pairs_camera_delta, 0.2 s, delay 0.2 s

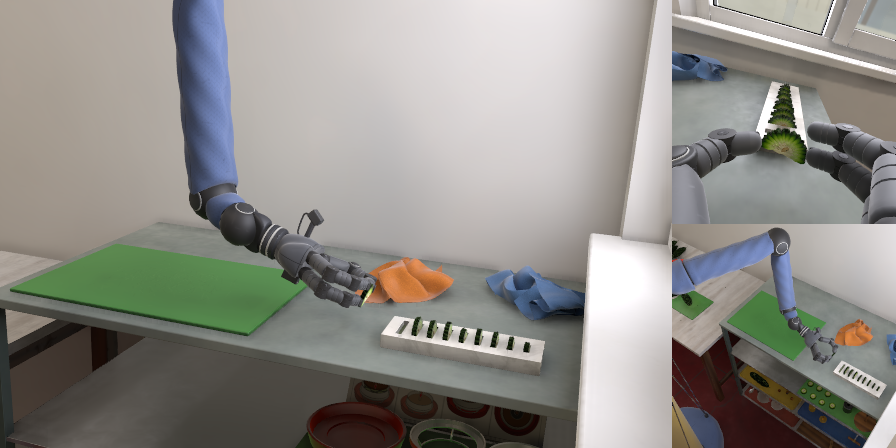R 55 116 1289, 87 44 -24, -30 6 -95, 46, tips 0 -35 159, 15 33 161, -15 35 161. Base. Camera 515, 5 -97 -26

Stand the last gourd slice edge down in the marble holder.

position x=+47 y=+16 z=-19 rotation rx=+0.0 ry=+1.3 rz=-4.1 grip=-2 thumb thumb_x=+0 thumb_y=+1 thumb_z=+0 index index_x=+0 index_y=+0 index_z=+0 middle middle_x=+0 middle_y=-2 middle_z=+0 | base forward=+0 left=+0 turn_left=+0.0
